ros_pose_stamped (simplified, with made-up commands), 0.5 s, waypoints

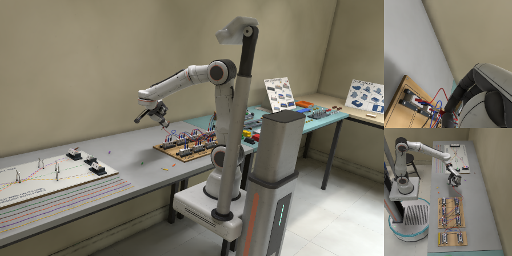R 564 -123 165, -26 -68 -68, 93 -36 1, 0, tips 24 54 154, 26 76 157, 9 64 89, -15 61 80, -31 60 73. Base. Camera -766 1263 785, 61 -73 -31, -74 -66 12
pose: {position: {x: 0.5635, y: -0.1234, z: 0.1646}, orientation: {x: 0.759, y: 0.517, z: -0.325, w: 0.229}}
gripper: {position: 0.0000}
thumb: {thumb_x: 0.0242, thumb_y: 0.0544, thumb_z: 0.1545}
index: {index_x: 0.0263, index_y: 0.0755, index_z: 0.1569}
middle: {middle_x: 0.0095, middle_y: 0.0635, middle_z: 0.0888}
ring: {ring_x: -0.0147, ring_y: 0.0613, ring_z: 0.0797}
little: {little_x: -0.0312, little_y: 0.0597, little_z: 0.0726}
base: {forward: 0.0000, left: 0.0000, turn_left: 0.000}

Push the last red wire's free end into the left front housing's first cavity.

pose: {position: {x: 0.4902, y: -0.1588, z: 0.1483}, orientation: {x: 0.657, y: 0.524, z: -0.421, w: 0.341}}
thumb: {thumb_x: 0.0264, thumb_y: 0.0671, thumb_z: 0.1475}
index: {index_x: 0.0293, index_y: 0.0636, index_z: 0.1497}
middle: {middle_x: 0.0094, middle_y: 0.0634, middle_z: 0.0894}
ring: {ring_x: -0.0150, ring_y: 0.0618, ring_z: 0.0795}
little: {little_x: -0.0305, little_y: 0.0597, little_z: 0.0726}
